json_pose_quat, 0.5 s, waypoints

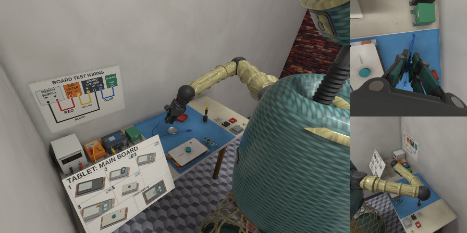R 547 -350 195, 39 -11 -91, 41 -87 28, 12. Base. Camera 327 486 853, 18 -79 -59, -97 -25 4
{"arm": {"position": [0.547, -0.350, 0.195], "rotation": [0.104, 0.949, 0.234, 0.182], "gripper": 0.012}, "base": [0.000, 0.000, 0.000]}

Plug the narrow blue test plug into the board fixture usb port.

{"arm": {"position": [0.601, -0.280, 0.170], "rotation": [0.152, 0.808, 0.538, 0.184], "gripper": 0.000}}
